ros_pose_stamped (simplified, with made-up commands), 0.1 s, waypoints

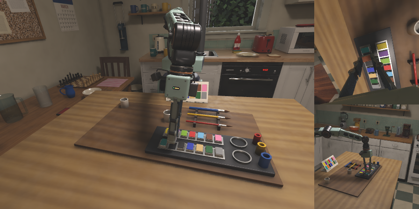R 770 136 75, 20 -7 -98, -98 -2 -20, 31. Base. Camera 1168 230 383, -84 -30 -45, -32 95 -4
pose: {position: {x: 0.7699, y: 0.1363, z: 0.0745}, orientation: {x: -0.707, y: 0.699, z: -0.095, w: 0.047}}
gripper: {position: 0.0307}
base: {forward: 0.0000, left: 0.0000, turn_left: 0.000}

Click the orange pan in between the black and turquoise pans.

pose: {position: {x: 0.7698, y: 0.1364, z: 0.0618}, orientation: {x: -0.706, y: 0.701, z: -0.095, w: 0.046}}
gripper: {position: 0.0013}
base: {forward: -0.0007, left: 0.0000, turn_left: 0.000}
